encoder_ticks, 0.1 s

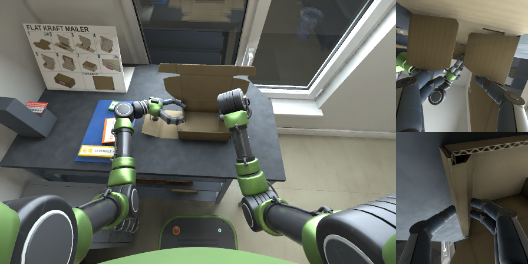R joints -16 10 109 -34 -106 -75, 568 -135 877, 40 19 -90, 4 97 22, 24, tips 0 -18 144, 12 23 146, -12 22 145. L joints 9 12 82 76 -67 -172, 579 70 906, -11 -98 -17, 99 -9 -11, 58, tips 0 34 144, 12 -42 146, -12 -40 146. Torso joints 580. Base. Head 0 60. Camera 95 -1 1570, 50 0 -87, 0 -100 0
1871,2158,3293,1661,840,1194,24,0,-18,144,12,23,146,-12,22,145,2155,2189,2976,2908,1289,95,58,0,34,144,12,-42,146,-12,-40,146,580,0,0,2048,2048,2731

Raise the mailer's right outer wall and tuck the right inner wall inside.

1840,2160,3276,1588,846,1197,6,0,-10,141,12,17,145,-12,18,145,2155,2192,2960,2903,1290,94,65,0,41,145,12,-41,146,-12,-41,146,579,0,0,2048,2047,2731
